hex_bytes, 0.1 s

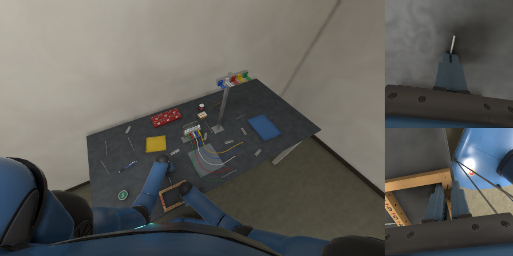R -30 972 190, 0 100 0, 42 0 -91, 14. L -162 970 339, 0 100 0, 91 0 42, 2. Base. Camera 988, 0 80 60, 100 0 0

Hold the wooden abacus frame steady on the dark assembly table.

800800800800800800FF57A2800800800800800F13800800800
